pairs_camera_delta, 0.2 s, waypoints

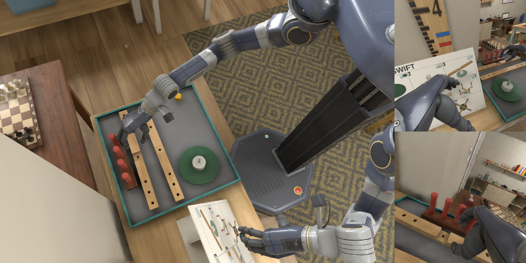R -223 40 963, -13 71 69, -89 22 -40, 43, tips 15 18 124, 24 76 125, 6 76 125, -10 40 66, -21 39 60. L 176 252 744, -23 -5 97, 91 -36 19, 96, tips 15 12 123, 21 -106 124, 4 -106 125, -13 -107 122, -28 -104 102. Base. Camera 985, 4 -39 -92

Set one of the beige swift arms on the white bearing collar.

R: position x=-1 y=+7 z=+12 rotation rx=+0.6 ry=-0.4 rz=-0.2 grip=+1 thumb thumb_x=+0 thumb_y=+0 thumb_z=+0 index index_x=+0 index_y=+0 index_z=+0 middle middle_x=+0 middle_y=+0 middle_z=+0 ring ring_x=+0 ring_y=+0 ring_z=+0 little little_x=+1 little_y=-1 little_z=+0 | L: position x=-1 y=+1 z=+0 rotation rx=-0.1 ry=+0.1 rz=+0.0 | base forward=+0 left=+0 turn_left=+0.0
